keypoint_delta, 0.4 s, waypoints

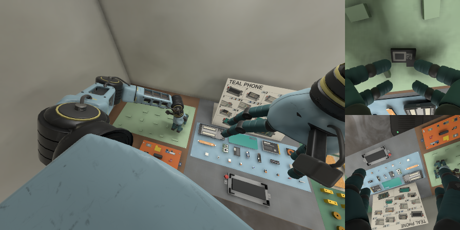R 180 230 78, 0 100 0, -80 0 60, 112, tips 19 -66 131, 19 66 131, -19 66 131, -19 -66 131. L 56 679 348, 16 98 -9, 49 0 87, 29, tips 19 22 109, 19 -23 109, -19 -22 109, -19 22 109. Base. Camera 683, 0 84 54, 100 0 0

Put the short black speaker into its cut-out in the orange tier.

R500500500500500500500500500 L500505500495500490506501510t500495500i500504500m500509500r500491500 B500500500
